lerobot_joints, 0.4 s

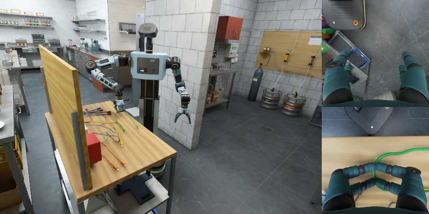R joints 70 65 -119 131 50 -63 37, 273 -222 869, 0 0 -100, 75 66 0, 0, tips 19 -6 109, 19 7 110, -19 7 109, -19 -6 109. L joints -29 14 13 121 19 -95 -94, 272 339 834, 0 0 -100, 0 100 0, 112, tips 19 66 131, 19 -66 131, -19 -66 131, -19 66 131. Torso joints 814. Base. Camera 1660 188 1540, -92 -3 -39, -6 100 5
{"right_j1.pos": 70.5, "right_j2.pos": 65.2, "right_j3.pos": -118.7, "right_j4.pos": 131.0, "right_j5.pos": 49.6, "right_j6.pos": -63.3, "right_j7.pos": 37.0, "right_grip.pos": 0, "right_thumb_x.pos": 18.6, "right_thumb_y.pos": -6.0, "right_thumb_z.pos": 109.1, "right_index_x.pos": 18.6, "right_index_y.pos": 6.7, "right_index_z.pos": 109.5, "right_middle_x.pos": -18.6, "right_middle_y.pos": 6.6, "right_middle_z.pos": 109.3, "right_ring_x.pos": -18.6, "right_ring_y.pos": -5.9, "right_ring_z.pos": 109.1, "left_j1.pos": -28.7, "left_j2.pos": 14.2, "left_j3.pos": 13.4, "left_j4.pos": 121.1, "left_j5.pos": 18.6, "left_j6.pos": -94.7, "left_j7.pos": -93.8, "left_grip.pos": 100, "left_thumb_x.pos": 18.6, "left_thumb_y.pos": 66.0, "left_thumb_z.pos": 131.1, "left_index_x.pos": 18.6, "left_index_y.pos": -66.1, "left_index_z.pos": 131.1, "left_middle_x.pos": -18.6, "left_middle_y.pos": -66.1, "left_middle_z.pos": 131.1, "left_ring_x.pos": -18.6, "left_ring_y.pos": 66.0, "left_ring_z.pos": 131.1, "t1.pos": 813.7, "forward.pos": 0.0, "left.pos": 0.0, "turn_left.pos": 0.0}

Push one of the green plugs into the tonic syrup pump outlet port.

{"right_j1.pos": 70.5, "right_j2.pos": 65.2, "right_j3.pos": -118.7, "right_j4.pos": 131.0, "right_j5.pos": 49.6, "right_j6.pos": -63.3, "right_j7.pos": 37.0, "right_grip.pos": 59, "right_thumb_x.pos": 18.6, "right_thumb_y.pos": -41.4, "right_thumb_z.pos": 128.7, "right_index_x.pos": 18.6, "right_index_y.pos": 42.0, "right_index_z.pos": 129.2, "right_middle_x.pos": -18.6, "right_middle_y.pos": 43.2, "right_middle_z.pos": 129.4, "right_ring_x.pos": -18.6, "right_ring_y.pos": -43.7, "right_ring_z.pos": 129.5, "left_j1.pos": -28.7, "left_j2.pos": 14.2, "left_j3.pos": 13.4, "left_j4.pos": 121.1, "left_j5.pos": 18.6, "left_j6.pos": -94.7, "left_j7.pos": -93.8, "left_grip.pos": 100, "left_thumb_x.pos": 18.6, "left_thumb_y.pos": 66.1, "left_thumb_z.pos": 131.0, "left_index_x.pos": 18.6, "left_index_y.pos": -66.1, "left_index_z.pos": 131.0, "left_middle_x.pos": -18.6, "left_middle_y.pos": -66.1, "left_middle_z.pos": 131.0, "left_ring_x.pos": -18.6, "left_ring_y.pos": 66.1, "left_ring_z.pos": 131.0, "t1.pos": 813.7, "forward.pos": 0.1, "left.pos": 0.1, "turn_left.pos": 0.0}
